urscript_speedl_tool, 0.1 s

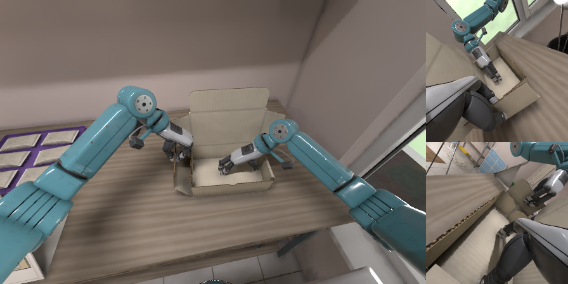R 92 543 353, -3 100 6, -100 -3 -6, 96, tips 14 -12 122, 21 106 124, 4 107 125. L -110 451 342, -20 98 -4, -95 -21 -22, 0, tips 16 -32 123, 20 -45 123, 4 -47 124. Base. Head -11 48. Camera 557, 0 74 67, 100 0 0

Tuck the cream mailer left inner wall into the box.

speedl(in_tool([0.000, 0.000, 0.000, 0.00, 0.00, 0.00]), a=5) # right
rq_move(19) # right
set_thumb([0.000, 0.000, 0.000]) # right
set_index([0.000, 0.000, 0.000]) # right
set_middle([0.000, 0.000, 0.000]) # right
speedl(in_tool([-0.009, -0.007, 0.034, 0.60, -0.01, -0.01]), a=5) # left
rq_move(251) # left
set_thumb([0.001, 0.011, 0.001]) # left
set_index([0.006, -0.017, 0.001]) # left
set_middle([0.002, -0.014, 0.000]) # left
set_base([0.000, 0.000, 0.00])
set_head([0.00, 0.00])
